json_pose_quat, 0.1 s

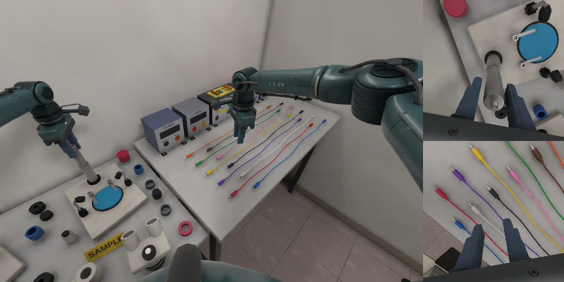R 593 -164 962, 0 0 -100, 99 12 0, 28. L 605 405 947, 0 -1 -100, -99 -15 0, 33. Base. Camera 113 -10 1371, 75 -9 -65, -12 -99 0
{"right": {"position": [0.593, -0.164, 0.962], "rotation": [0.002, 0.663, 0.749, 0.000], "gripper": 0.028}, "left": {"position": [0.605, 0.405, 0.947], "rotation": [0.003, 0.758, -0.653, 0.000], "gripper": 0.033}, "base": [0.000, 0.000, 0.000]}

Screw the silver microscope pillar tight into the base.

{"right": {"position": [0.593, -0.163, 0.962], "rotation": [0.002, 0.662, 0.749, 0.001]}, "left": {"rotation": [0.002, 0.893, -0.450, 0.001]}}
